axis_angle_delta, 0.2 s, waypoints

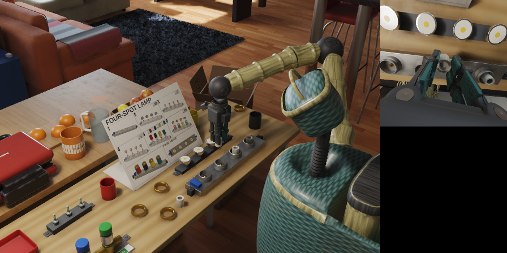R 555 -197 117, 0 -1 -100, -17 -98 1, 24. Base. Camera -328 1010 1120, 55 -64 -54, -76 -65 -1

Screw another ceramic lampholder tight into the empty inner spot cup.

position: -1.7 3.6 -0.2; rotation: 0.02 0.02 1.00 7.9; gripper: 0.1
base: 0.0 0.0 0.0
